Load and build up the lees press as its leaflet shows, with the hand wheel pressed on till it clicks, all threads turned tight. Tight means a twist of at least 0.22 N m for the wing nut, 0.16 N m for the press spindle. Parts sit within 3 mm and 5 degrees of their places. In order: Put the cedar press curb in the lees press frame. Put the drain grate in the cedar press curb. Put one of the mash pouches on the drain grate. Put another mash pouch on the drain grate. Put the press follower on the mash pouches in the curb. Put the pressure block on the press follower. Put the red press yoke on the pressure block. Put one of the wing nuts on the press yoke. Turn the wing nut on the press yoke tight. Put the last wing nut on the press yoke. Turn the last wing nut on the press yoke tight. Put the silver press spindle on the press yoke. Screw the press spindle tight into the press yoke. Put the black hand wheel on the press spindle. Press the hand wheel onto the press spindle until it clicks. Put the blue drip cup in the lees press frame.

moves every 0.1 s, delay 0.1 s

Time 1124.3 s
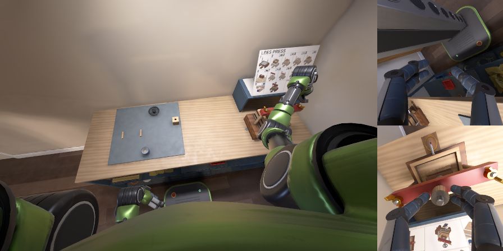C561 R654661376500600500400500497040t500471646i512528647m488528647e590628307 L458705242551582476434556550044t500531646i512470647m488470647e452628164 E491560

R499499499501457500500
R500499498501468500500
R500498499501480500500
hold
hold
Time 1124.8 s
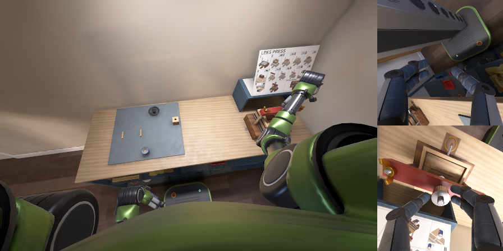C561 R654661377500600500420500441040t500471646i512528647m488528647e591633301 L458705243551582476434556550044t500531646i512470647m488470647e451628164 E491560

R499499498500499500500
hold
hold
hold
Rt500505500i500494500m500495500
hold
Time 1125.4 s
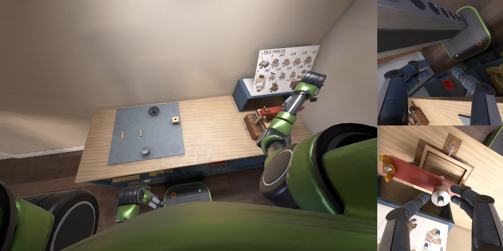C561 R654661377500600500422500438040t500471646i512528647m488528647e591633301 L458705243551582476434556550044t500531646i512470647m488470647e452628164 E491560

Rt500505500i500494500m500495500
Rt500505500i500494500m500495500
Rt500505500i500494500m500495500
Rt500500499i500494500m500498500
Rt500512496i500491497m500491497
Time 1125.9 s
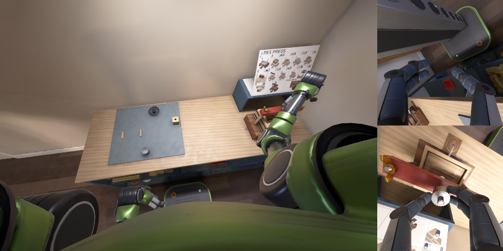C561 R654661377500600500422500438028t500476646i512520648m488522647e591633301 L458705243551582476434556550044t500531646i512470647m488470647e452628164 E491560

Rt500524490i500483493m500483494
Rt500526489i500481492m500481493
Rt500522490i500484493m500483494
R498498499500504500500i500483493
R498498499500512500500t500521491
R498498499500519500500
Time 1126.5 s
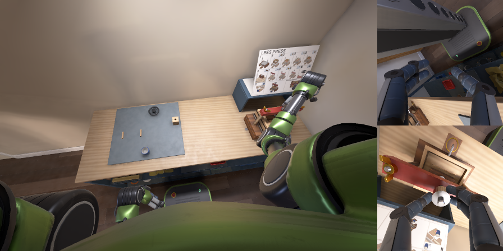C561 R654661377500600500421500439025t500479645i512519647m488521646e591633301 L458705243551582476434556550044t500531646i512470647m488470647e452628164 E491560

R498498499500522499500t500524489i500481492m500481492
R498498499500523499500t500527488i500479491m500478492
R498498498500523499500t500530485i500476489m500476490
R498498499500521500500i500477490
R499498499500500500500
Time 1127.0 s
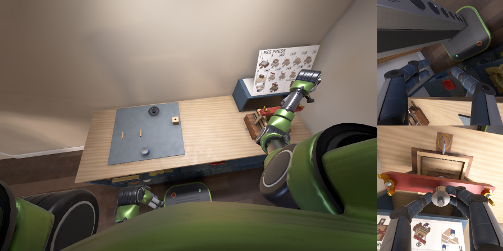C561 R654661376500600500406500466024t500479645i512519646m488521646e590632303 L458705243551582476434556550044t500531646i512470647m488470647e452628164 E491560

hold
hold
hold
hold
R499498499500501500500
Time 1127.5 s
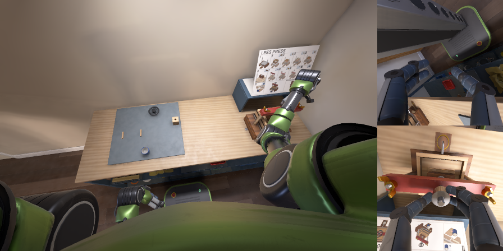C561 R654661376500600500406500467024t500479644i512519646m488521646e590631304 L458705243551582476434556550044t500531646i512470647m488470647e452628164 E491560

R499498499500506500500
R498498498500511499500
R498498498500515499500
R498498498500515500500
R498498499500511500500
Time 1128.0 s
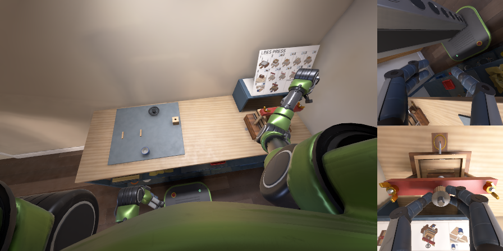C561 R654661376500600500402500480024t500479644i512519646m488521646e590631305 L458705242551582476434556550044t500531646i512470647m488470647e452628164 E491560

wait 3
Rt500522490i500482493m500482493
Rt500508497i500494498m500494498
Rt500499500i500501500m500501500
Rt500498500i500502500m500502500
Rt500498500i500503500m500503500
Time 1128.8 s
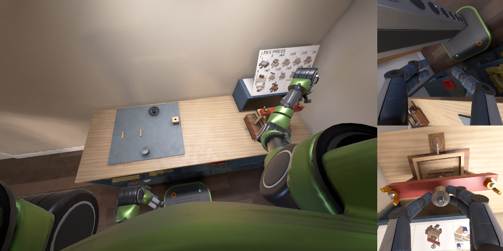C561 R654661376500600499401500486028t500477645i512520647m488522646e590630306 L458705243551582476434556550044t500531646i512470647m488470647e452628164 E491560

Rt500497500i500504500m500504500
Rt500490500i500513500m500509500
R500499498t500489500i500511500m500508500
Rt500494500m500506500
hold
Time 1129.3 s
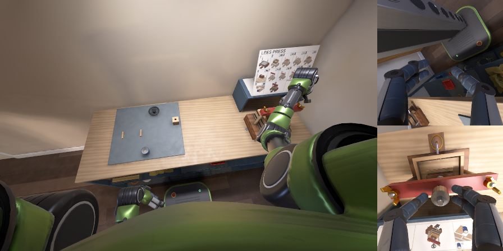C561 R654661376500600499401500487048t500466645i512532647m488531646e590630306 L458705243551582476434556550044t500531646i512470647m488470647e452628164 E491560

R499496499
R498482499t500500501
R494466498501498500500
R477455497501493500500
R457454495500487500500
